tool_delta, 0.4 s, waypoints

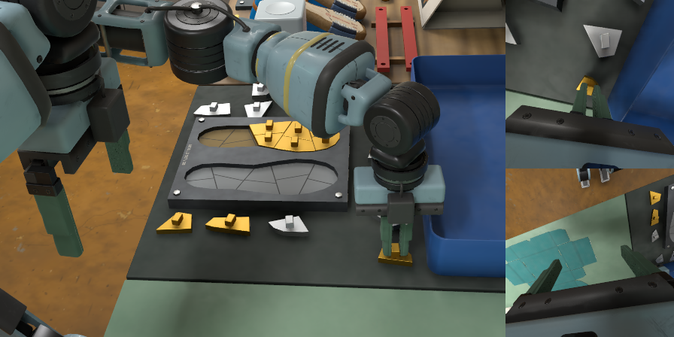R -180 396 500, 0 100 0, 23 0 97, 110. L 140 670 700, 0 100 0, 100 0 -7, 11. Base. Camera 695, -5 60 80, 100 9 0

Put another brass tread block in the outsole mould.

R500500500 L502498472500500501489 B500500500
